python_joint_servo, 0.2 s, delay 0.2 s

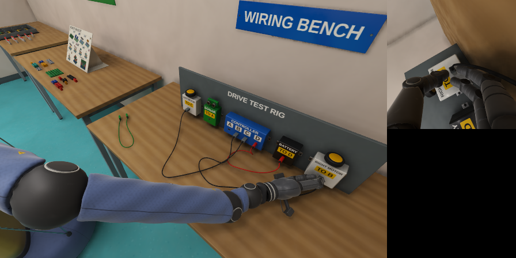R joints 77 57 -122 41 23 -15 -30, 1055 -981 67, 91 -40 -10, 14 53 -84, 8, tips 0 -17 176, 15 20 178, -15 8 175. Torso joints 605. Base. Camera 500 -992 648, 45 58 -67, 78 -62 -1
arm.servo_j([1.346, 0.987, -2.134, 0.721, 0.409, -0.257, -0.520])
arm.gripper.move(0.008)
arm.move_thumb(0.000, -0.017, 0.176)
arm.move_index(0.015, 0.020, 0.178)
arm.move_middle(-0.015, 0.008, 0.175)
torso.move(0.605)
base.move(0.000, 0.000, 0.000)

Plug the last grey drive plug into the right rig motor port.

arm.servo_j([1.327, 1.002, -2.147, 0.685, 0.479, -0.133, -0.509])
arm.gripper.move(0.014)
arm.move_thumb(0.000, -0.019, 0.177)
arm.move_index(0.015, 0.018, 0.178)
arm.move_middle(-0.015, 0.016, 0.178)
